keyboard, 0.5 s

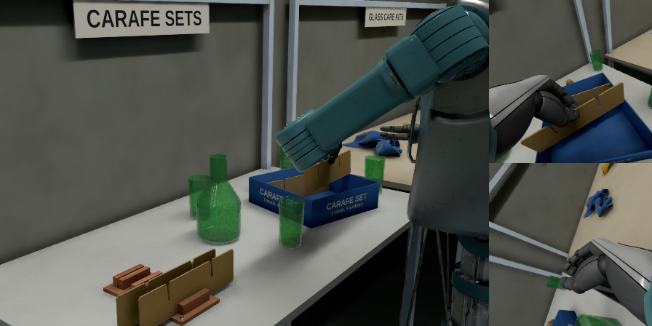R 424 337 1647, -99 -7 11, 8 36 93, 16, tips 15 31 124, 21 62 126, 4 63 126. L 219 366 1406, 17 94 30, 78 6 -63, 0, tips 16 -40 123, 21 -53 125, 4 -52 125. Base. Camera 506, 0 26 97, 100 -1 0

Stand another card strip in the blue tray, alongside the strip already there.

L> d2 f16 i1 e2 j3
